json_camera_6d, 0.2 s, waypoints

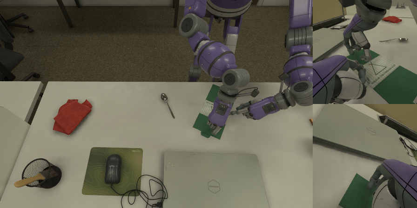R 252 84 765, 8 41 91, -47 82 -33, 25, tips 16 19 106, 16 75 108, 6 43 74, -10 40 66. L 370 20 794, -29 8 95, 81 -52 28, 0, tips 33 -78 94, 29 -110 121, 6 -40 64, -10 -38 59. Base. Camera 718, -1 -52 -86
{"right": {"position": [0.252, 0.084, 0.765], "rotation": [0.881, 0.399, -0.255, -0.467, 0.822, -0.327], "gripper": 0.025, "thumb": [0.016, 0.019, 0.106], "index": [0.016, 0.075, 0.108], "middle": [0.006, 0.043, 0.074], "ring": [-0.010, 0.040, 0.066]}, "left": {"position": [0.370, 0.020, 0.794], "rotation": [-0.517, -0.852, -0.085, 0.806, -0.518, 0.285], "gripper": 0.000, "thumb": [0.033, -0.078, 0.094], "index": [0.029, -0.110, 0.121], "middle": [0.006, -0.040, 0.064], "ring": [-0.010, -0.038, 0.059]}, "base": [0.000, 0.000, 0.000]}

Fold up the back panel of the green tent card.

{"right": {"position": [0.252, 0.084, 0.765], "rotation": [0.881, 0.399, -0.255, -0.467, 0.822, -0.327], "gripper": 0.025, "thumb": [0.016, 0.019, 0.106], "index": [0.016, 0.075, 0.108], "middle": [0.006, 0.043, 0.075], "ring": [-0.010, 0.040, 0.066]}, "left": {"position": [0.368, 0.026, 0.804], "rotation": [-0.518, -0.851, -0.085, 0.806, -0.519, 0.285], "gripper": 0.000, "thumb": [0.033, -0.078, 0.095], "index": [0.029, -0.110, 0.121], "middle": [0.006, -0.040, 0.063], "ring": [-0.010, -0.037, 0.059]}, "base": [0.000, 0.000, 0.000]}
